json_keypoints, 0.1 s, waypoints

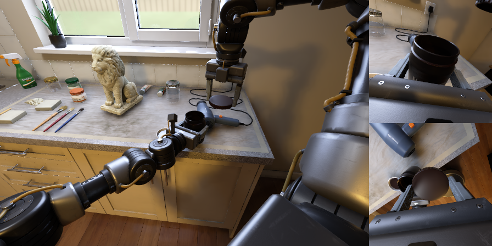R 421 -456 217, 0 0 -100, -92 -39 0, 79. L 491 -408 89, 33 -93 -14, -94 -34 2, 81. Camera 118 -56 478, 63 -50 -59, -62 -78 0
{"right": {"points": [421.0, -456.2, 337.2, 466.6, -436.9, 217.3, 375.7, -475.4, 217.1]}, "left": {"points": [450.7, -296.1, 106.4, 443.5, -425.0, 90.4, 538.2, -390.7, 88.2]}}

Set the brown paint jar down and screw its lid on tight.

{"right": {"points": [421.6, -454.6, 337.6, 462.3, -438.0, 217.3, 379.9, -472.5, 217.8]}, "left": {"points": [447.6, -300.2, 83.8, 445.4, -427.7, 68.3, 531.2, -396.3, 67.5]}}
